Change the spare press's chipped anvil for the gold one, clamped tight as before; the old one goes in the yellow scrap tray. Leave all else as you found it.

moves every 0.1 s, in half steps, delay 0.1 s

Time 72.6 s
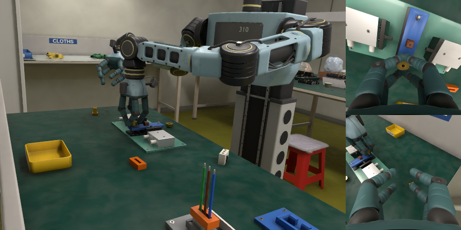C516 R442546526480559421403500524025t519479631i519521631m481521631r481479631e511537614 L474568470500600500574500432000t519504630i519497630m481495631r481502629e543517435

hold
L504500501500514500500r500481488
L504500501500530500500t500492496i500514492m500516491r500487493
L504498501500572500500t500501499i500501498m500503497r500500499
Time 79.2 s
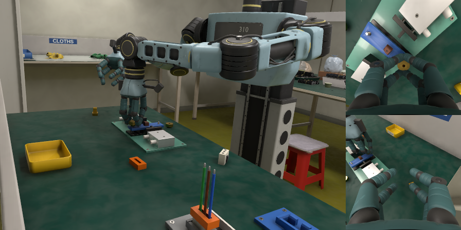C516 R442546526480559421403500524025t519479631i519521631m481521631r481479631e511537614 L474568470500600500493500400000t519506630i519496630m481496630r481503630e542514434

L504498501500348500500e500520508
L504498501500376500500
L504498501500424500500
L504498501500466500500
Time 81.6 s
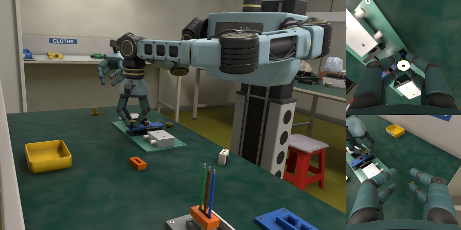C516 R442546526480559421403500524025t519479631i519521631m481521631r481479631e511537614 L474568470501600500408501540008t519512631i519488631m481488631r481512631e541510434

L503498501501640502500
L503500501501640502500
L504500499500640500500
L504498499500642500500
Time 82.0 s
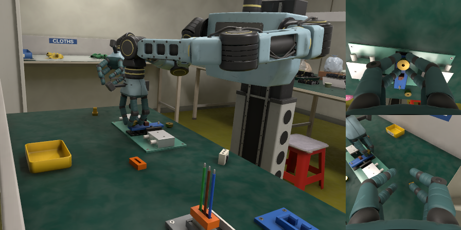C516 R442546526480559421403500524025t519479631i519521631m481521631r481479631e511537614 L474568470500600500458500591008t519512631i519488631m481488631r481512631e541508433

L502498499500642500500
L503498501500642500500
L502500499500634500500
L504498499500594500500
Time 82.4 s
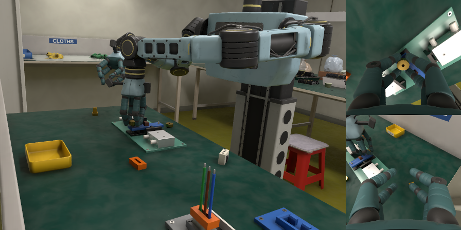C516 R442546526480559421403500524025t519479631i519521631m481521631r481479631e511537614 L474568470500600499539501592008t519512631i519488631m481488631r481512631e541507433

L504498499500550500500
hold
hold
hold
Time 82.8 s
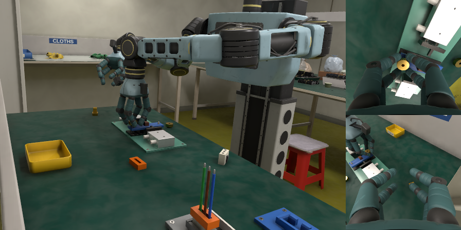C516 R442546526480559421403500524025t519479631i519521631m481521631r481479631e511537614 L474568470500600499566501575008t519512631i519488631m481488631r481512631e541507433

hold
Lt500494500i500506500m500505500r500495500
hold
Lt500494500i500506500m500505500r500495500
Lt500499499i500505499m500505500r500495500
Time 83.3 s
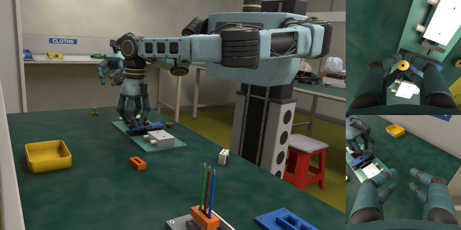C516 R442546526480559421403500524025t519479631i519521631m481521631r481479631e511537614 L474568470500600499566501575000t519507632i519492632m481492631r481508631e541507433

Lt500496498i500506497m500504498r500496498
Lt500493497i500510495m500508496r500492496
L502500499500494500500t500493497i500510495
L502498499500486500500t500493497i500511495m500509496r500492496
L502498499500458500500m500508496
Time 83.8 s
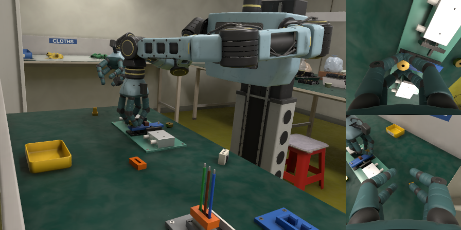C516 R442546526480559421403500524025t519479631i519521631m481521631r481479631e511537614 L474568470500600499564500577000t519506631i519493631m481493631r481506630e541507433

L502498499500418500500
L502498499500384500500e499512504
L503498501501366502500m500509496
L503498501501360502500t500492497i500512495m500510496r500491496
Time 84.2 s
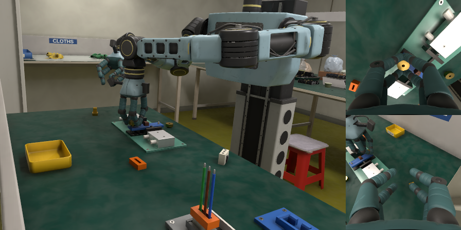C516 R442546526480559421403500524025t519479631i519521631m481521631r481479631e511537614 L474568470500600500511500599000t519506631i519494631m481494631r481506630e541508434

L503498501500360500500t500492496i500513494m500511495r500490495
L502498499500360500500t500491496i500513493m500512494r500489495
L502498499500358500500
L504498501498358501500
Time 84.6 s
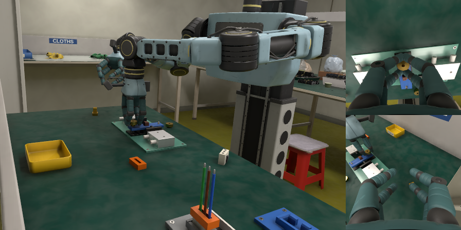C516 R442546526480559421403500524025t519479631i519521631m481521631r481479631e511537614 L474568470500600500443500582000t519504630i519496631m481494631r481505630e541509434

L504498501500358500500
L503498501500358500500
L502498499500358500500
L503498501498360501500
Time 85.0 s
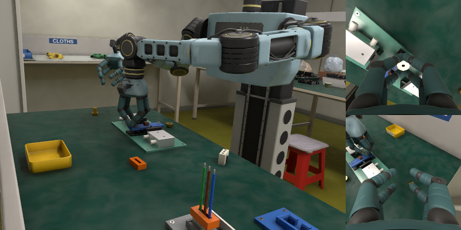C516 R442546526480559421403500524025t519479631i519521631m481521631r481479631e511537614 L474568470500600500401500512000t519504630i519496630m481494630r481505630e542510434

L503498501498360501500
L503498501500360500500e503514503
L503498501500358500500
L502500499500358500500
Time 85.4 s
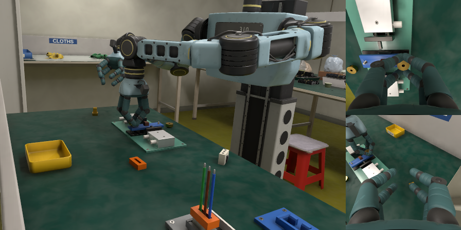C516 R442546526480559421403500524025t519479631i519521631m481521631r481479631e511537614 L474568470500600500424500435000t519504630i519496630m481494630r481505630e542512434

L503498501500358500500
L503498501500358500500
L504498501500358500500
L502498499500358500500
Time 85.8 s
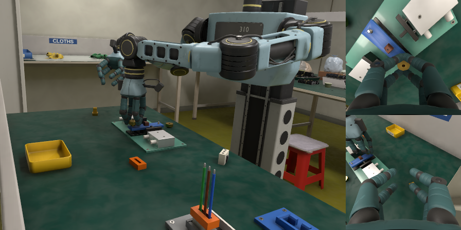C516 R442546526480559421403500524025t519479631i519521631m481521631r481479631e511537614 L474568470500600500497500400000t519504631i519495630m481494630r481505630e542514435

L502500499500360500500
L504496499500384500500
L504488499500428500500t499492496i500513494
L504482499
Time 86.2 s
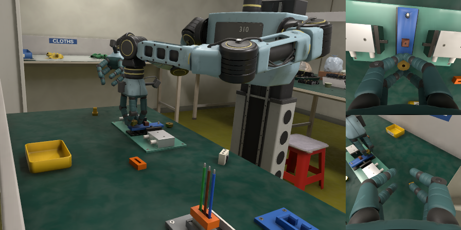C516 R442546526480559421403500524025t519479631i519521631m481521631r481479631e511537614 L474568470500600500567500426000t519505631i519494631m481497629r481504630e542515435

L503478501
L503482501t500494497i500510496m500505498r500495497
hold
Li500511495m500506497r500494497
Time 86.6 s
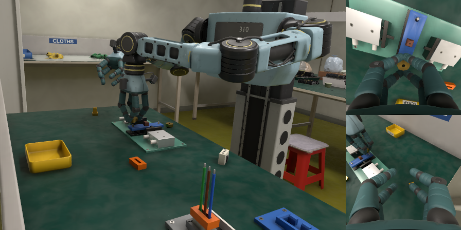C516 R442546526480559421403500524025t519479631i519521631m481521631r481479631e511537614 L474565470500600500573500431000t519505631i519494631m481497629r481503629e542514435

Lt499492496i500512494m500508496r500493496
Li500514494m500509496r500491496
hold
L506498500500504500500i500512494m500508496r500492496
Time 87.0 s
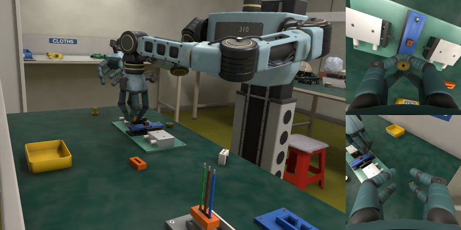C516 R442546526480559421403500524025t519479631i519521631m481521631r481479631e511537614 L474565470500600500572500431000t519505631i519494631m481497629r481504629e542514435

L518494503500522500500t500493497i500511495m500506497r500494497
L535490510500544500500t500494497i500510495m500505497r500495497
L562492518500572500500t500494498i500509496m500504498r500495498e523512468
L588494527500594500500i500508496r500496498
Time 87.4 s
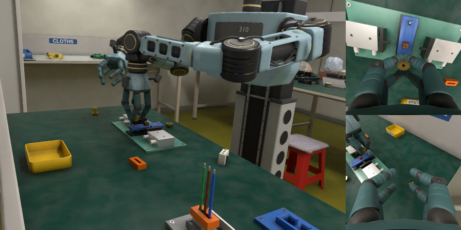C516 R442546526480559421403500524025t519479631i519521631m481521631r481479631e511537614 L479564472500600500556500417000t519506631i519494631m481497629r481504629e544515432

L604498533500606500500t499495498m500503499
L614498536500610500500i500508497
L616500537501612497500r500497499
L614504536501610497500i500508497
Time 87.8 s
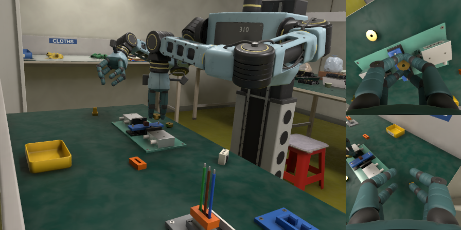C516 R442546526480559421403500524025t519479631i519521631m481521631r481479631e511537614 L499563478499600500488500401000t519506631i519494631m481497629r481504629e551517423

L600522532501598497500
L579544526499580498500
L551560516499550498500
L525564507
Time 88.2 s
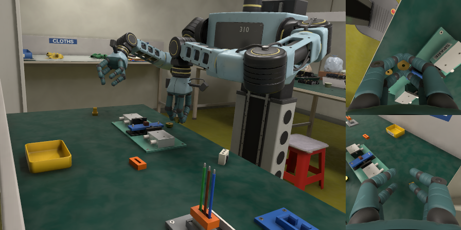C516 R442546526480559421403500524025t519479631i519521631m481521631r481479631e511537614 L511569482499600500449499414000t519506631i519494631m481497629r481504630e555519420

L509550501501508497500
L504534501
L502516499
L502506499t500496498i500506497m500501499r500499499
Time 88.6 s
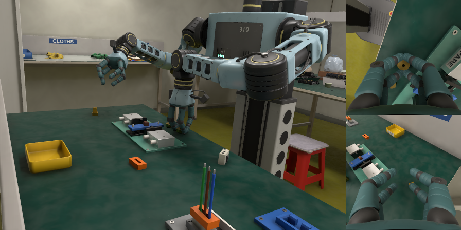C516 R442546526480559421403500524025t519479631i519521631m481521631r481479631e511537614 L511577482500600500446500416000t519506631i519494631m481497629r481504630e556522420

hold
hold
Lt500497499i500505498m500500501r500499500
Lt500502500i500499499m500496501r500504501
